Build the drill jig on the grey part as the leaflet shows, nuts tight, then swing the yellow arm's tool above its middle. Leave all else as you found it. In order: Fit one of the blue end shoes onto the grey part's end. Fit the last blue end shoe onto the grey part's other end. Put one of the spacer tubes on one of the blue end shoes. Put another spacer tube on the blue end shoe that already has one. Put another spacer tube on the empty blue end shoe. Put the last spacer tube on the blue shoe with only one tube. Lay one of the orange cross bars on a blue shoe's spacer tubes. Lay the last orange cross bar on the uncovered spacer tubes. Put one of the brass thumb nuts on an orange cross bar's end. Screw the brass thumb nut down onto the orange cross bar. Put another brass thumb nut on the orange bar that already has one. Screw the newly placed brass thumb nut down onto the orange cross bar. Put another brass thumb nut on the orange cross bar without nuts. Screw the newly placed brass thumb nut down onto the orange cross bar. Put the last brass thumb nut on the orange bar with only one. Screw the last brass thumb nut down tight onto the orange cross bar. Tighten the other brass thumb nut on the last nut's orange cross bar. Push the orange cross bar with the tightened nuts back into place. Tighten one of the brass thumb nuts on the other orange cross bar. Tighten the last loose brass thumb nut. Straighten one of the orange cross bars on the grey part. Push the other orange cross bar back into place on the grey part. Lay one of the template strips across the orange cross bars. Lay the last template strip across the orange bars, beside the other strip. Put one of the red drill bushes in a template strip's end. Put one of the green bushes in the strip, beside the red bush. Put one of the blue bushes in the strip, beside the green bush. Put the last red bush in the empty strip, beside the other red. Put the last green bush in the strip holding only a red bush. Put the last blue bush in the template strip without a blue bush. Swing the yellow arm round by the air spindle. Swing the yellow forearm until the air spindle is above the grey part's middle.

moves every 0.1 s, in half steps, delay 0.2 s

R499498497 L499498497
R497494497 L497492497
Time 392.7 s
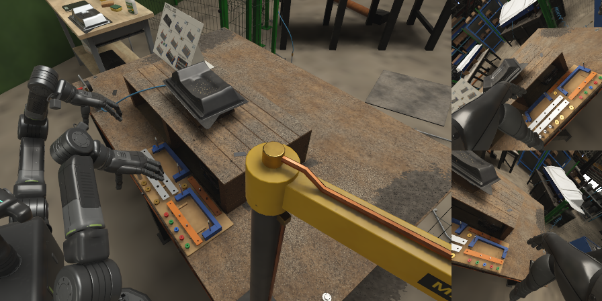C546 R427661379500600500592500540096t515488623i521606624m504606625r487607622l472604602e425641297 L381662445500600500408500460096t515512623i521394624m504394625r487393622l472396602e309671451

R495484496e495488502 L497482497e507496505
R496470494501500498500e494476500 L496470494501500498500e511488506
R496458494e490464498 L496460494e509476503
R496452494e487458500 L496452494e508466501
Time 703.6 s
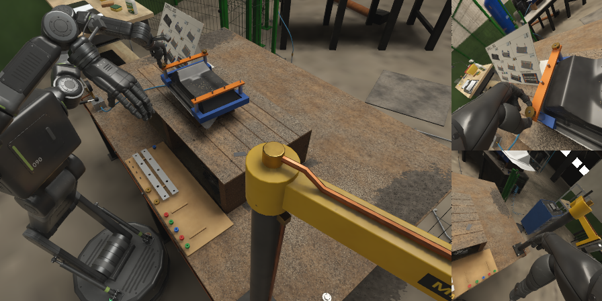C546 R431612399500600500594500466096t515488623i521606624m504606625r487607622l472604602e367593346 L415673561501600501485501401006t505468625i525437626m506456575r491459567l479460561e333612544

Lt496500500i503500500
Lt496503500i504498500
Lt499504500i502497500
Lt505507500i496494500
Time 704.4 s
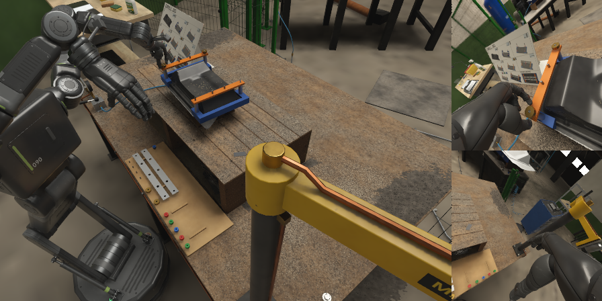C546 R431612399500600500594500466096t515488623i521606624m504606625r487607622l472604602e367593345 L415673561501600501485501401016t510474625i519430626m506456575r491459567l479460561e333612544

Lt502493499i500508499
Lt501491499i501509499
Lt499493499
Li501507499
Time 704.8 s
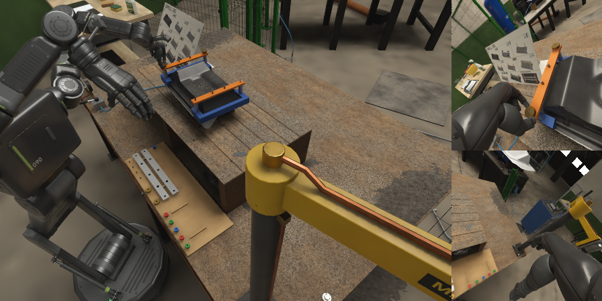C546 R431612399500600500594500466096t515488623i521606624m504606625r487607622l472604602e367593346 L415673561501600501485501401011t516471625i515435626m506456575r491459567l479460561e333612544

Lt498494499
L499500497i502507498
Lt498494498
Lt497494498i503507498
hold
Lt497494499
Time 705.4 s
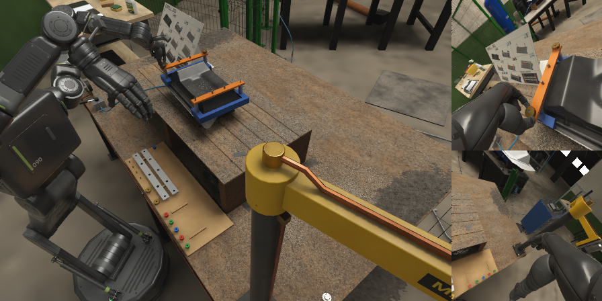C546 R431613399500600500594500466096t515488623i521606624m504606625r487607622l472604602e367593346 L415673561501600501485501401010t514471624i517435626m506456575r491459567l479460561e333612544

Li502507498
Lt498501500i502499500
Lt498504500i502496500
Lt498505500
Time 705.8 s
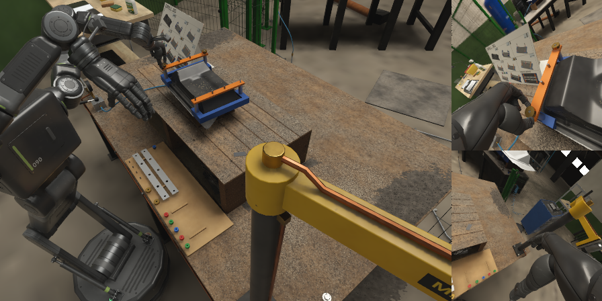C546 R431613399500600500594500466096t515488623i521606624m504606625r487607622l472604602e367593346 L415673561501600501485501401011t512471625i519435626m506456575r491459567l479460561e333612544

Lt501504500i499497500
Lt503502500i496498500
Lt505501500i494499500
Lt505500500
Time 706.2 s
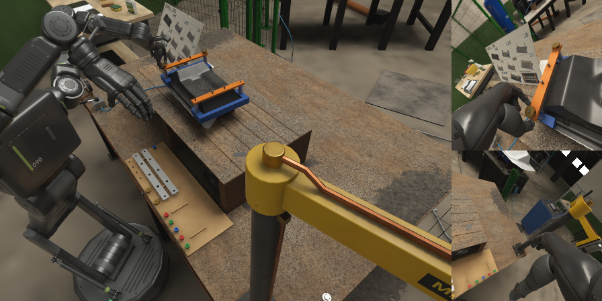C546 R431612399500600500594500466096t515488623i521606624m504606625r487607622l472604602e367593346 L415673561501600501485501401018t512476625i518430626m506456575r491459567l479460561e333612544

Lt503497500i499503500
Lt501493499i500507499
Lt500491499i501510499
Lt498492499
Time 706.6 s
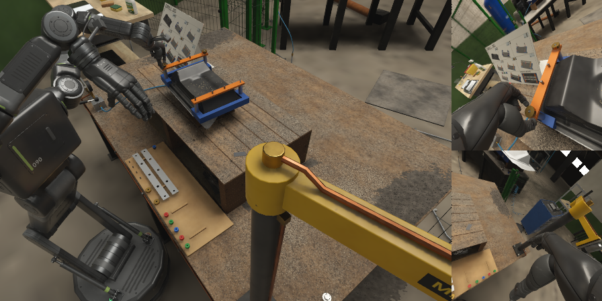C546 R431612399500600500594500466096t515488623i521606624m504606625r487607622l472604602e367593346 L415673561501600501485501401014t517473624i515433626m506456575r491459567l479460561e333612544

Li501507499
hold
Li501507498
hold
Lt499494498i502507498
Lt498494499
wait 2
Lt499500500i500501500
Lt500503500i501497500
Lt500505500i501496500
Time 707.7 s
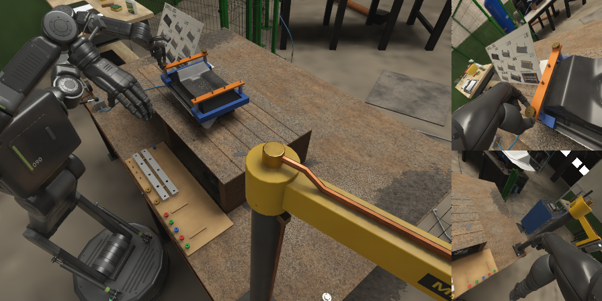C546 R431612399500600500594500466096t515488623i521606624m504606625r487607622l472604602e367593346 L415673561501600501485501401011t514471625i516434626m506456575r491459567l479460561e333612544

Li500497500
Lt501502500i498498500
Lt502501500
Lt503500500i498500500
Lt502499500i499502500
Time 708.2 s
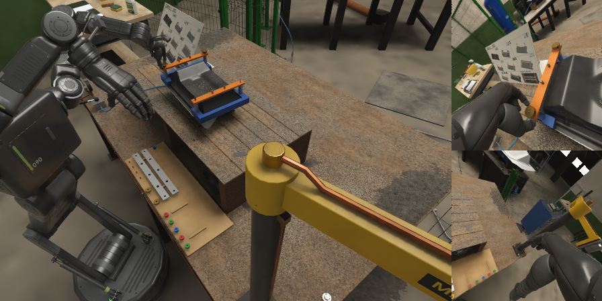C546 R431612399500600500594500466096t515488623i521606624m504606625r487607622l472604602e367593345 L415673561501600501485501401018t515476625i515430626m506456575r491459567l479460561e333612544

Lt501495499i500505499
Lt500491499i501509499
Lt500491499i501509499
Lt498493499
hold
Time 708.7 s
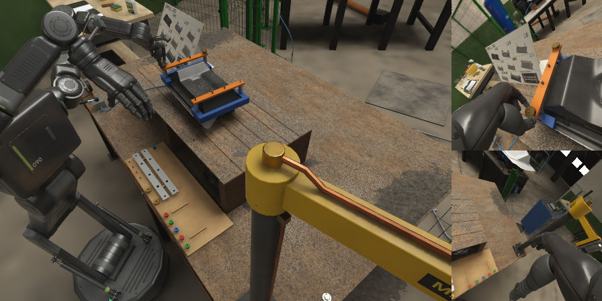C546 R431612399500600500594500466096t515488623i521606624m504606625r487607622l472604602e367593346 L415673561501600501485501401011t516471625i515434626m506456575r491459567l479460561e333612544

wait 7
Lt501496499i501505499
Lt500501499i500500499
Lt500505500i500496500
hold
hold
hold
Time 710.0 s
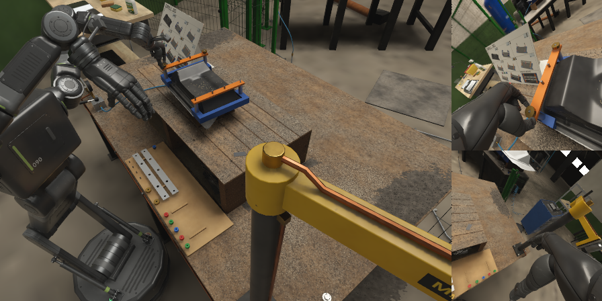C546 R431612399500600500594500466096t515488623i521606624m504606625r487607622l472604602e367593346 L415673561501600501485501401017t515475625i515431626m506456575r491459567l479460561e333612544

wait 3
Lm500501499r500501499l500501499
hold
Lt500493500i500507500
hold
Lt500494499i501508499
Lt500498499
Lt500494498i501509497m500500498r499499498l500500498
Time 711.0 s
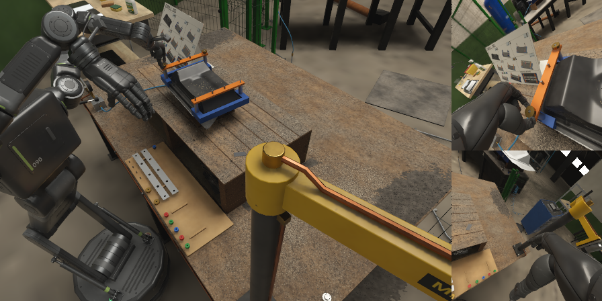C546 R431612399500600500594500466096t515488623i521606624m504606625r487607622l472604602e367593346 L415673561501600501485501401011t515472625i515435626m506457573r490460565l479460558e333612544

Lm500500497r500500497
Lm500500497r500500497l500500497
Li501507499m500500497r500500497
Lt501494499m500500497r500500497l500500498
hold
Li501508498m500500498r500499498l500499498
hold
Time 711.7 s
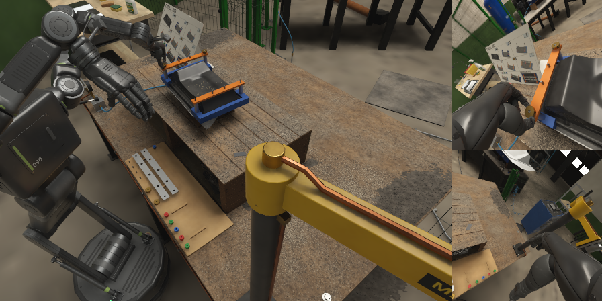C546 R431612399500600500594500466096t515488623i521606624m504606625r487607622l472604602e367593345 L415673561501600501485501401011t515471625i515434626m507457569r490460561l478460555e333612544

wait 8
Lt500498499i500502499m500500501r500500501l500500501
Lt500504500i500496500m500500502r500500502l500500502
Lt500505500i500496500m500500503r500500503
Lt501504500m500500503l500500502
Li499498500m500500503r500500502
Lt502500500r500500502l501501502
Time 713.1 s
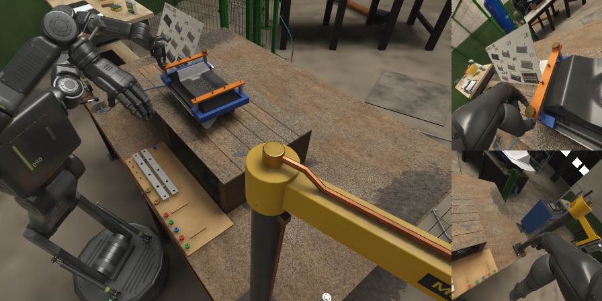C546 R431612399500600500594500466096t515488623i521606624m504606625r487607622l472604602e367593345 L415673561501600501485501401017t515475624i515431626m507457570r490459562l478459556e333612544

Lt501499500i499501500m500500502
Lt501496500i500504500r500500502
Lt500493499i501508499l500500501
Lt500491499i501510499m500499501
Lt498493499i501508499
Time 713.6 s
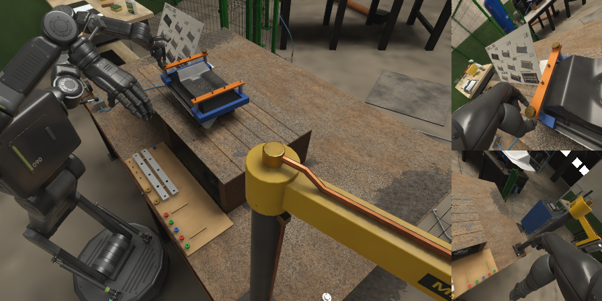C546 R431612399500600500594500466096t515488623i521606624m504606625r487607622l472604602e367593346 L415673561501600501485501401014t517474624i515432626m507457573r490459565l479460558e333612544

hold
Lt496493499i503507498r500500501
Lt495493499i505508498m500500501
Lt494492499i506508498l500500501
Lt494491499i506509499
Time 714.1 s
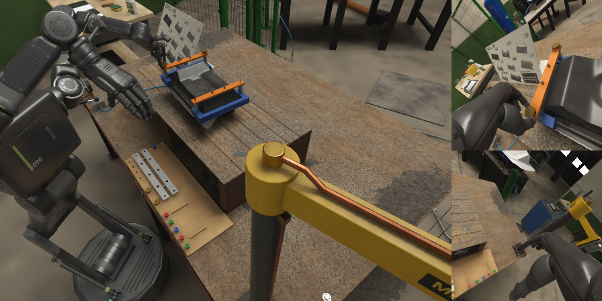C546 R431613399500600500594500466096t515488623i521606624m504606625r487607622l472604602e367593346 L415673561501600501485501401011t514471625i516434626m507456574r490459566l479460559e333612544

Lt495490499i505510499
Lt496490499i503510498
Lt498491499i502510498
Lt496498499i503503499
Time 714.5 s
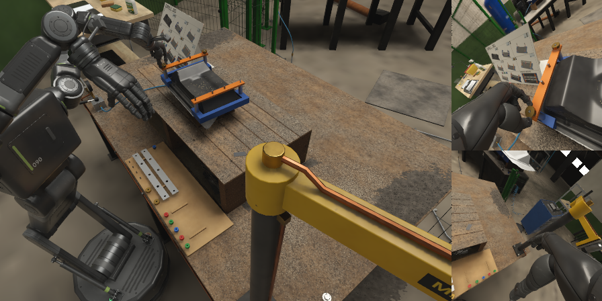C546 R431612399500600500594500466096t515488623i521606624m504606625r487607622l472604602e367593345 L415673561501600501485501401006t505467625i526437627m507456575r490459567l479460560e333612544

Lt495501500i504500500
Lt495503500i503498500
Lt500505500i499495500
Lt508508500i492493500
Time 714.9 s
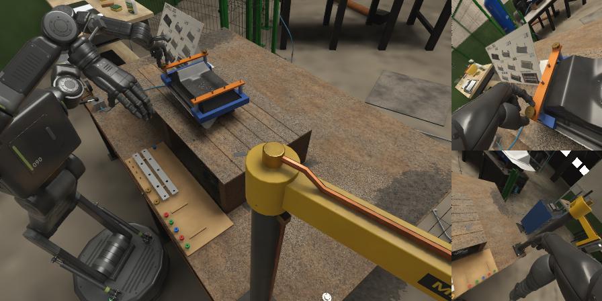C546 R431612399500600500594500466096t515488623i521606624m504606625r487607622l472604602e367593345 L415673561501600501485501401004t499466625i531439626m507456575r490459567l479460560e333612544

Lt515508500i486492500
Lt516506500i486495500
Lt510501499i491500499
Lt504495499i497506499
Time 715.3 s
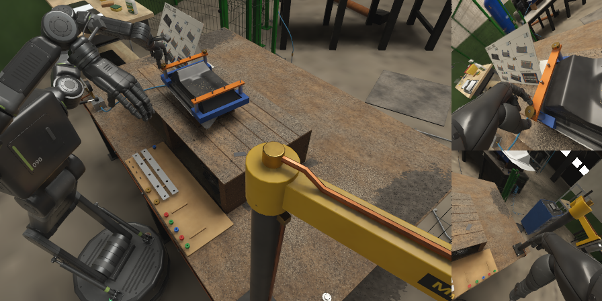C546 R431612399500600500594500466096t515488623i521606624m504606625r487607622l472604602e367593346 L415673561501600501485501401016t510474625i520431627m507456575r490459567l479460560e333612544

Lt501492499i500509499
Lt499492499i501509499
Lt498494499
Lt497494499i502507499
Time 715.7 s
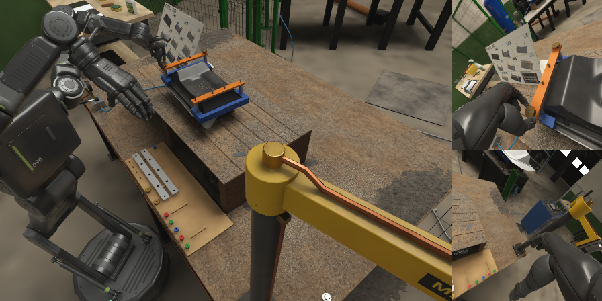C546 R431612399500600500594500466096t515488623i521606624m504606625r487607622l472604602e367593346 L415673561501600501485501401011t516471624i515434626m507456575r490459567l479460560e333612544

Lt496493499i504507499
Lt494493499i505508498
Lt493492499i506509498
Lt494491499i506510498
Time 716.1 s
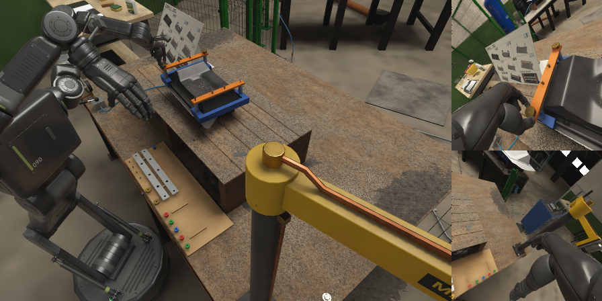C546 R431613399500600500594500466096t515488623i521606624m504606625r487607622l472604602e367593346 L415673561501600501485501401010t512470625i518435627m507456575r490459567l479460560e333612544

Lt496490499i505510498
L501498496t497490499i502510498
Lt496497500i503504500
Lt495500500i503501500
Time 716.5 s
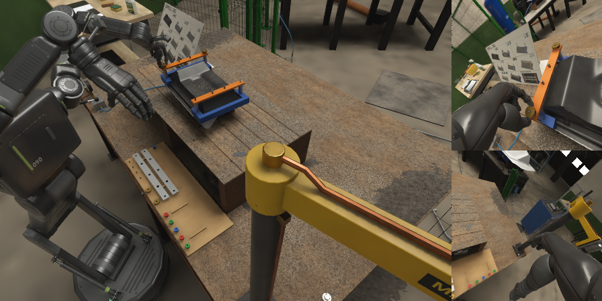C546 R431612399500600500594500466096t515488623i521606624m504606625r487607622l472604602e367593345 L415673561501600501485501401004t504466625i528439626m507456575r490459567l479460560e333612544

Lt495502500i504499500
Lt498504500i501497500
Lt505507500i496493500
Lt512508500i488492500
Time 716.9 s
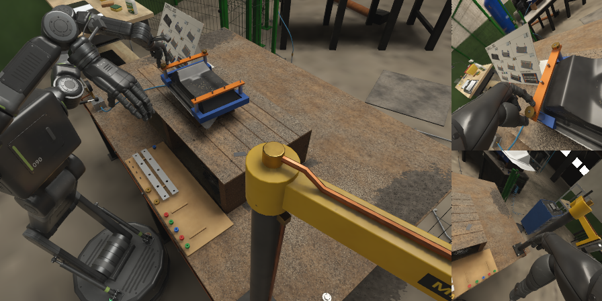C546 R431612399500600500594500466096t515488623i521606624m504606625r487607622l472604602e367593345 L415673561501600501485501401005t498467625i532438627m507456575r490459567l479460560e333612544

Lt516507500i485494500
Lt513503499i489498499
Lt507498499i495503499
Lt502493499i499508499
